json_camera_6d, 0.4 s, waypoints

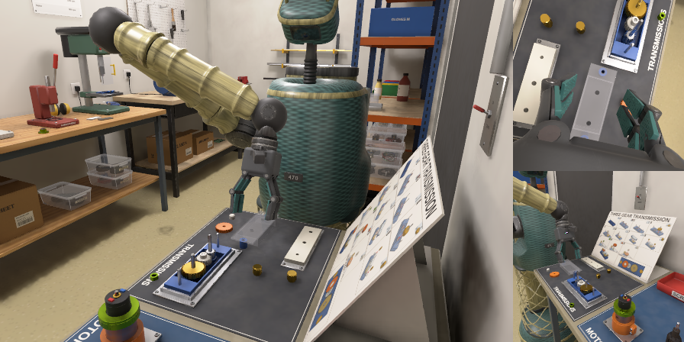R -7 95 833, -16 99 -3, -91 -14 39, 79. Camera 429, 1 -95 -32
{"arm": {"position": [-0.007, 0.095, 0.833], "rotation": [-0.382, -0.088, -0.920, -0.909, -0.140, 0.391], "gripper": 0.079}}

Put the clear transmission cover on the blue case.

{"arm": {"position": [-0.006, 0.101, 0.835], "rotation": [-0.383, -0.082, -0.920, -0.910, -0.138, 0.391], "gripper": 0.079}}
